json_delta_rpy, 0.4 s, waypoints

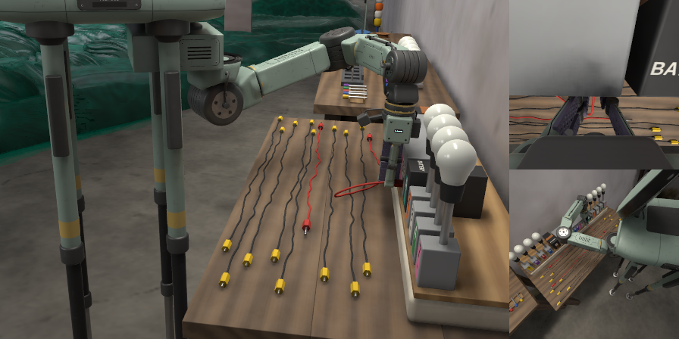R 552 -310 100, -2 2 -100, -40 -92 0, 16. Base. Camera -54 -1389 588, 25 90 -37, 97 -26 2

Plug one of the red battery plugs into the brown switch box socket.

{"arm": {"position": {"x": -2.0, "y": 0.9, "z": -0.1}, "rotation": {"roll": -0.5, "pitch": -1.2, "yaw": -0.1}, "grip": 0.00}, "base": {"forward": -0.3, "left": 0.0, "turn_left": 0.0}}
